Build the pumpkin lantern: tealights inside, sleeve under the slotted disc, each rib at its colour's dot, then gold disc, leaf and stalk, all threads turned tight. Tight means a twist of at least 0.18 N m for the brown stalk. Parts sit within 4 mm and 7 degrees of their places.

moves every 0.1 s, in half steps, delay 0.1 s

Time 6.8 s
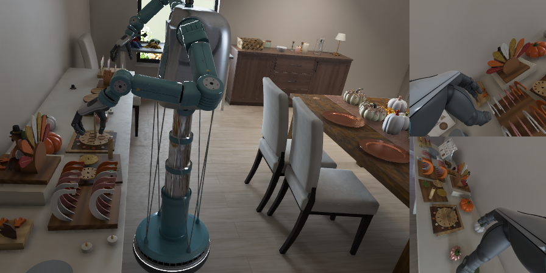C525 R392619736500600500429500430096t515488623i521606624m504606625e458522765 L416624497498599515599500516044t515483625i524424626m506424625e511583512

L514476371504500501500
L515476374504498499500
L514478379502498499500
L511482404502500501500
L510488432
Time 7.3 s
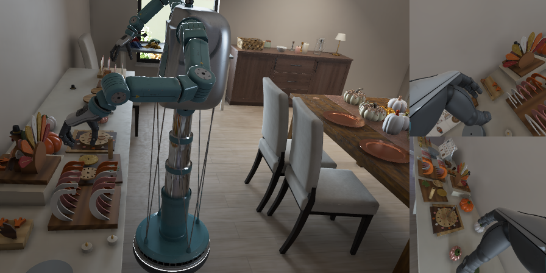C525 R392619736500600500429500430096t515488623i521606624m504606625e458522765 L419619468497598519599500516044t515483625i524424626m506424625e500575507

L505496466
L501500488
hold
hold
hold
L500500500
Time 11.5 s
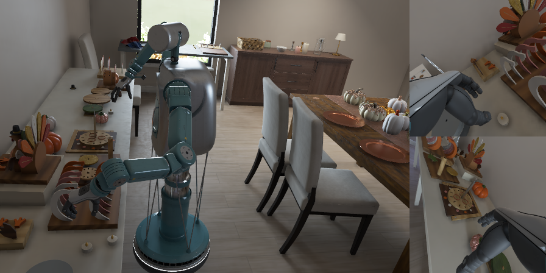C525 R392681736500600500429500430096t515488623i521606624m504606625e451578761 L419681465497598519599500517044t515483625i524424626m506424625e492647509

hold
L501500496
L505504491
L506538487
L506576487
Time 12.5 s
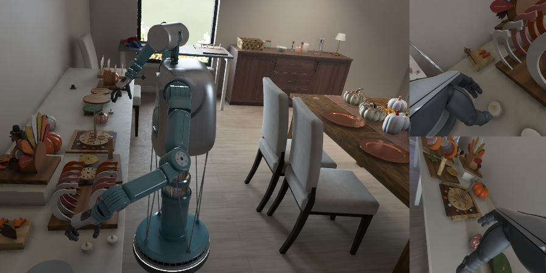C525 R392682736500600500429500430096t515488623i521606624m504606625e451578761 L420708465497598519599500517044t515483625i524424626m506424625e488655513

hold
hold
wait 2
L497514503
L496528507
L495538511
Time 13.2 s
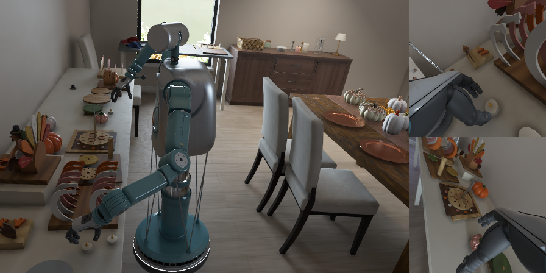C525 R392682736500600500429500430096t515488623i521606624m504606625e451578761 L420710466497598519599500517044t515483625i524424626m506424625e488657515

L495542511
L497538510
L498530506
L499516502
L500506500
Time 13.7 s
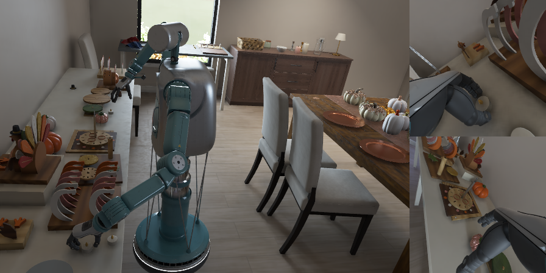C525 R392682736500600500429500430096t515488623i521606624m504606625e451578761 L419719468497598519599500517044t515483625i524424626m506424625e485660517

hold
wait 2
Lt500495500i500506500m500505500
hold
Lt500495500i500506500m500505500
Lt500495500i500506500m500505500
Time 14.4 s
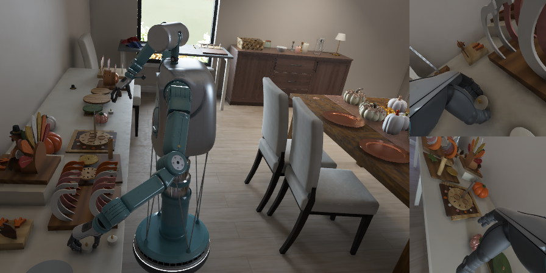C525 R392682736500600500429500430096t515488623i521606624m504606625e451578761 L419719468497598519599500517034t516478625i524430626m506429625e485660517

Li500506500m500505500
Lt499500500i500501500m500505500
Lt500495499i499503499m500501499
Lt501488497i499506498m500503498
Lt501483496i499508498m500505498
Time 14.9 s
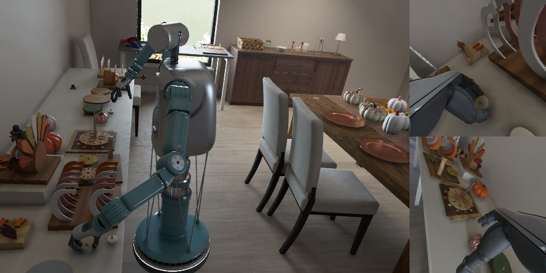C525 R392682736500600500429500430096t515488623i521606624m504606625e451578761 L419719468497598519599500517029t515477624i524433626m506432625e485660517

Lm500506498
L500488500i499509498m500507498
L500464500t502485497
L500432500t502484496
L500400500
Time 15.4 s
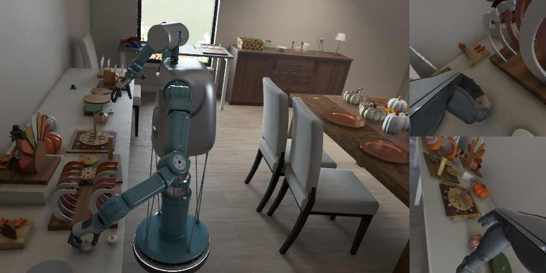C525 R392682736500600500429500430096t515488623i521606624m504606625e451578761 L419712468497598518599500517028t515476624i524433626m506432625e488658516

L500380500t502483496m500507498
L500372500
L497378510502500499500i498509497
L494388523
L485408550
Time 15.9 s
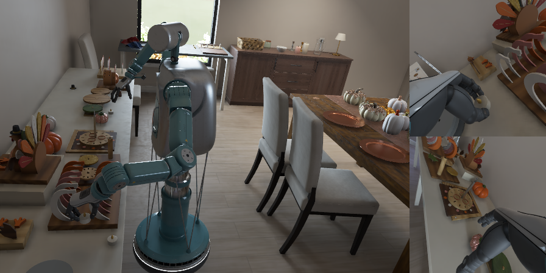C525 R392682736500600500429500430096t515488623i521606624m504606625e451578761 L418681470497598519599499517028t515476624i524433625m507432625e494649510

L476432583500504500500
L467454607500506500500
L464468619502508501500
L463480623502510501500
L462488625502510501500
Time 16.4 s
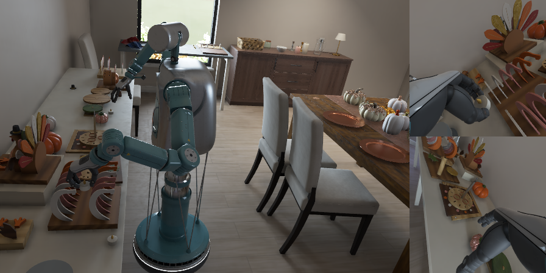C525 R392682736500600500429500430096t515488623i521606624m504606625e451578761 L411669497499598518599499512028t515476624i524433625m506432625e496651512

L462492626502512501500
L462496626502512501500e485498496
L462500626502512501500
L462504625502510501500
L461506624501510502500
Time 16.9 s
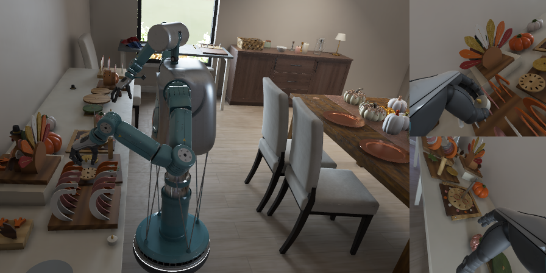C525 R392682736500600500429500430096t515488623i521606624m504606625e451578761 L402668529501598518600499502028t515476624i524433625m506432625e491650511

L461508624501512502500
L460510626502512501500t503483496m499508497e421530516
L460512626502512501500e408544533
R500500500 L460514626502512501500e405548547
L461514624502512501500
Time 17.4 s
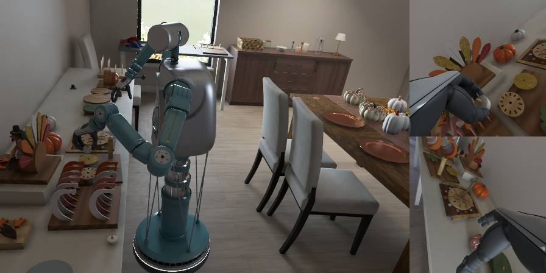C525 R392682736500600500429500430096t515488623i521606624m504606625e451578761 L392671565503598519600499491028t516476624i524433625m506433625e470657516

L462516625501510502500
L462518625501510502500
L462522625502512501500
L463524623500512500500
L465526621500510500500
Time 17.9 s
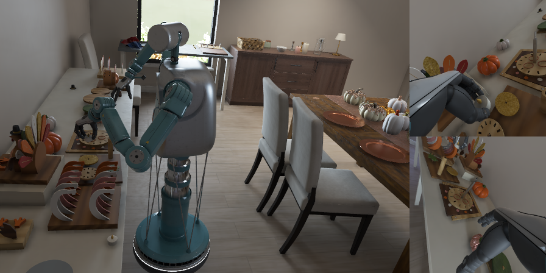C525 R392682736500600500429500430096t515488623i521606624m504606625e451578761 L384676595504598519598499482028t516476624i524433625m506433625e449666536

L465526621500510500500
L464530621501510502500
L464532621501512502500
L464538619502512501500
L465540617502510501500
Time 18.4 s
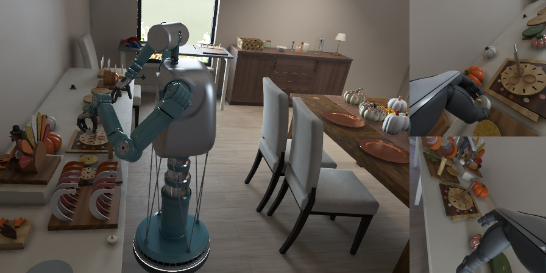C525 R392682736500600500429500430096t515488623i521606624m504606625e451578761 L374685629507598518596499472028t516476624i524433625m506433625e436669559

L465546615502510501500
L466552613501508502500t501483496m500507498
L470564606499506502500e470476566
L472576596500504500500e461460545
L478578567502502501500e467462530
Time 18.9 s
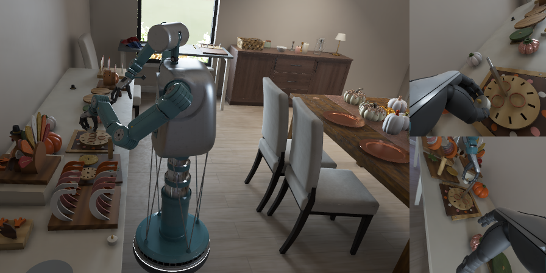C525 R392682736500600500429500430096t515488623i521606624m504606625e451578761 L367701657508598517594499466028t516476624i524433625m506432625e428663579

L487570534e483480516
L495550511e493490502
L498528499502500501500e495494497
L499512498e497496495
hold
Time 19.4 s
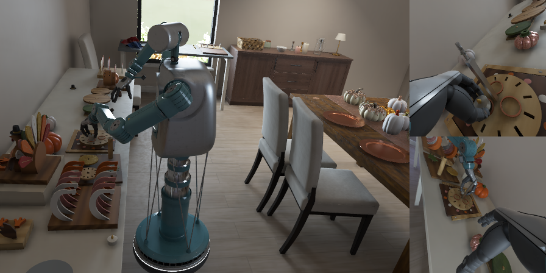C525 R392682736500600500429500430096t515488623i521606624m504606625e451578761 L366710660507598518594499465028t516476624i524433625m506432625e425660581

hold
Lt500483496i499509498
hold
hold
L498508501502500501500
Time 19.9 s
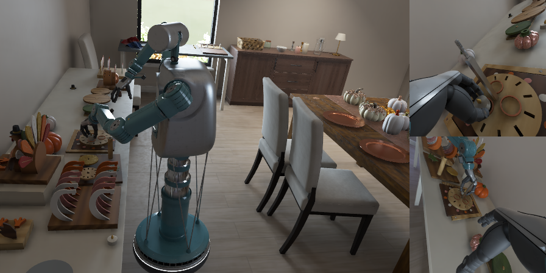C525 R392682736500600500429500430096t515488623i521606624m504606625e451578761 L366710660507598518594500465028t515476624i524433625m506432625e425660581

L497516503e498498499
L499518502e494494498
L500514500e494490498
L501516498499500498500e496492501
L501518498e495492503
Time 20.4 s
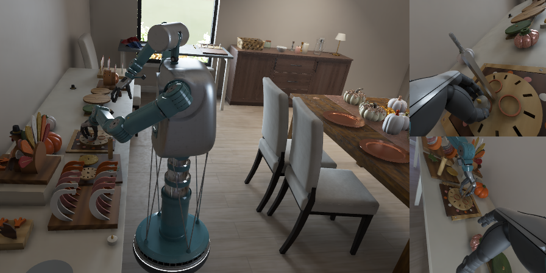C525 R392681736500600500429500430096t515488623i521606624m504606625e451578761 L365713660507598519594500465028t515476624i524434625m506433625e424658581

L501516498e494492500
Le494494498
L501510498500500500500
L501504498e496494493
L499504498500500500500e495494495
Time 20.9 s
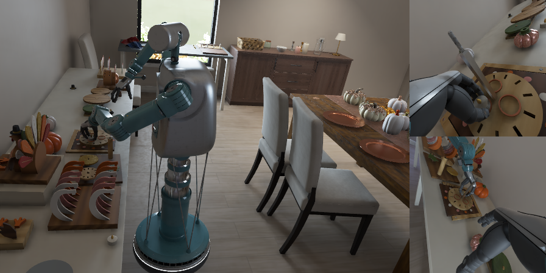C525 R392682736500600500429500430096t515488623i521606624m504606625e451578761 L365713660507598519594500465028t515476624i524434625m506433625e422656580

Le499498498
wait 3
Lt501491498i499504499m500503499
L499502498t500501500i500501500m500501500
Li500499500m500499500
L501500498t500501500i500498500m500498500e495490497
L501500498t500501500i500498500m500497500e491486495
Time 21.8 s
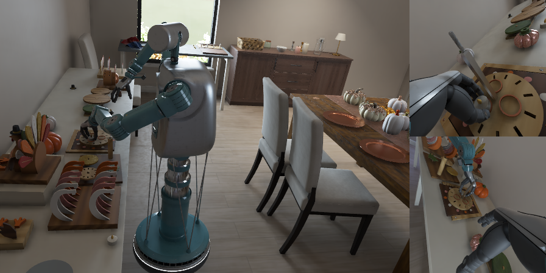C525 R392682736500600500429500430096t515488623i521606624m504606625e451578761 L365713660507598519594500465032t515478625i524432626m506431625e421655579

L499494498t500502500i500497500m500497500e491486494
L497474495t500507500i500491500m500494500e491484487
L499452487t500505500i500493500e488478474
L508436461499496502500t500502500e490478445
L520434435500490500500m501498500e497480420
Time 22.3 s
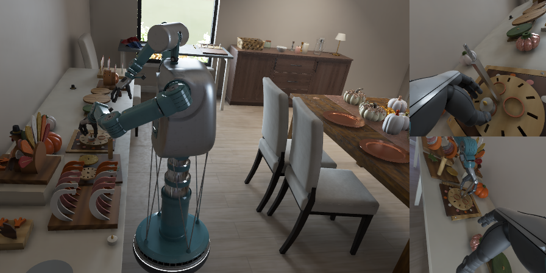C525 R392682736500600500429500430096t515488623i521606624m504606625e451578761 L366704656506598519594501466044t515484625i524424626m506425625e418650573

L531438407498478499500
L540446391496466501500
L544454383494452500500
L546460382492442498500e525496430
L547464380490436497500e521494444
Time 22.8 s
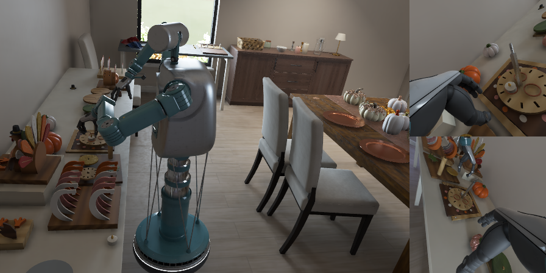C525 R392682736500600500429500430096t515488623i521606624m504606625e451578761 L376690626499599516600501505044t515483625i524424626m507424625e423649551

L547466380490432497500e521496452
L547470378491432495500e524500459
L547470378491432495500e525500461
L549472379491432494500e516478457
L549474381491432494500e499418444
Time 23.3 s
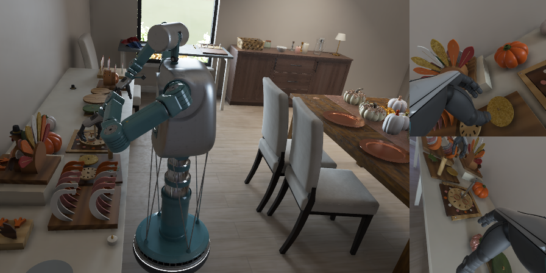C525 R392682736500600500429500430096t515488623i521606624m504606625e451578761 L388682594495600507580500560044t515483625i524424626m507424625e429647538

L547476378492430492500e494376436
L546476374492430492500e505372441
L548478374492430490500e526402441
L548478374494430490500e542420443
L548480376497430489500e552422446
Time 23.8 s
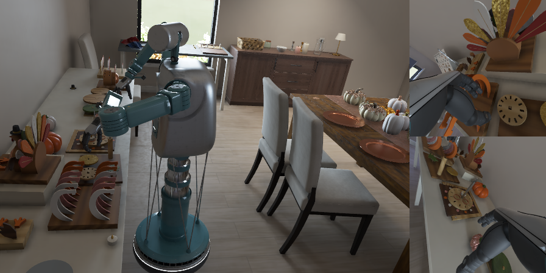C525 R392682736500600500429500430096t515488623i521606624m504606625e451578761 L400676562500600500530500595044t515483625i524424626m507424625e433620522

L548482376499432489500e562424448
L548482374499432489500e568430454
L548484374499430489500e573444458
L548486374501430490500e576470462
L548490374502432492500e580494464
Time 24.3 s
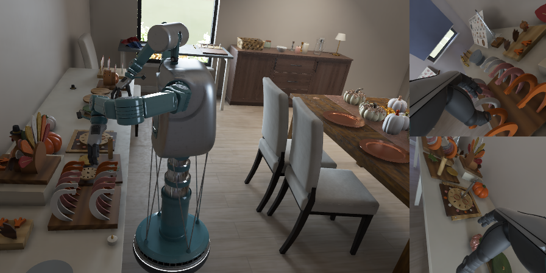C525 R392682736500600500429500430096t515488623i521606624m504606625e451578761 L410672533507600502475500597044t515483625i524424626m507424625e451605509

L550494375502434492500
L550496375502434492500
L550496375504434493500
L552500375504434493500
L554508376504438493500
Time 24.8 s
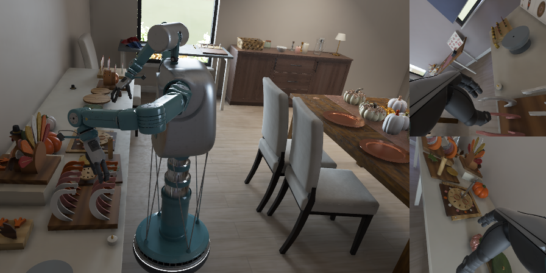C525 R392682736500600500429500430096t515488623i521606624m504606625e451578761 L423671500510599512425500566044t515483625i524424626m507424625e469609503

L554516378503444495500
L552530383503456497500e509506498
L548546397501470498500e502512501
L536570435500484500500e492522500
L521594475e485526502
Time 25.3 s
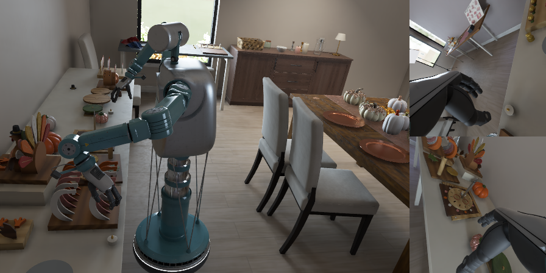C525 R392682736500600500429500430096t515488623i521606624m504606625e451578761 L436684473507598519406500534044t515483625i524424626m507424625e471613502

L512612503
L508618517
L506600518
L503570513
L502536509
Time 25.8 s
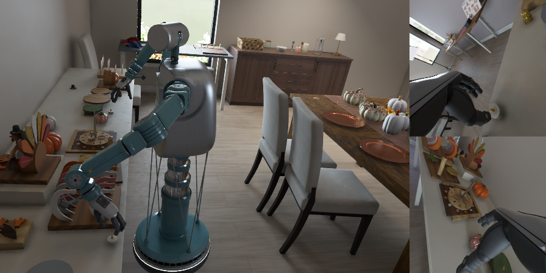C525 R392682736500600500429500430096t515488623i521606624m504606625e451578761 L438707476507598518406500535044t515483625i524424626m507424625e465621504

hold
L500500500
hold
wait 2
L501512504
L500526508
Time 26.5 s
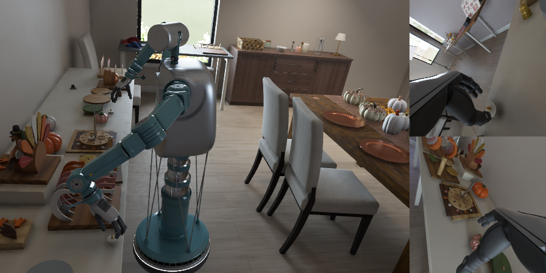C525 R392682736500600500429500430096t515488623i521606624m504606625e451578761 L438708476507598518406500535044t515483625i524424626m507424625e465621504

L499538510498498499500
L499542510
L502538507
L503530505
L501516502
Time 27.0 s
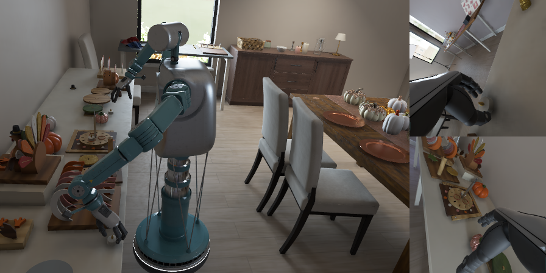C525 R392682736500600500429500430096t515488623i521606624m504606625e451578761 L438718479507598518406501534044t515483625i524424626m507424625e461626506

hold
L499500502
hold
hold
hold
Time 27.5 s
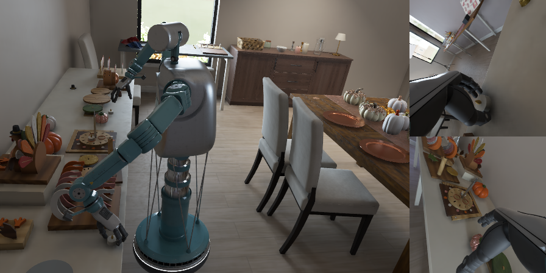C525 R392682736500600500429500430096t515488623i521606624m504606625e451578761 L439719479507598518406501534044t515483625i524424626m507424625e461626506

Lt500494500i500506500m500505500
hold
Lt500495500i500506500m500505500
Lt500495500i500507500m500505500
Lt500495500i500507500m500505500
Lt500500499i500501499m500505500
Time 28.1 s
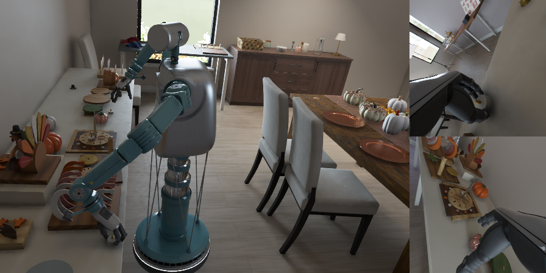C525 R392682736500600500429500430096t515488623i521606624m504606625e451578761 L439719479507598517406501534031t515477625i525432626m507431625e461626506

Lt501495499i499504499m500501500
Lt501488497i499506498m500503498
Lt501482496i499509498m499505498
Lt501486497i499508498m499504498
L500486500
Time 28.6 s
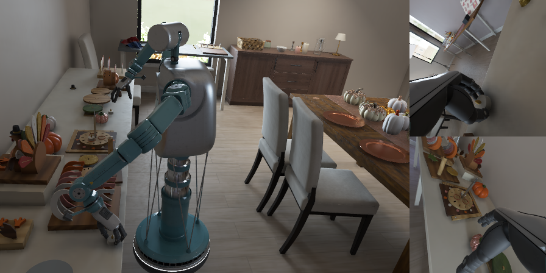C525 R392682736500600500429500430096t515488623i521606624m504606625e451578761 L439719479507598518406501534028t514476624i525433626m506432625e461626506

L500464500
L501430498e531460485
L500398500e544450483
L500378500t502486497i498509498m500505499e554452485
L500370500t502484496m500506498
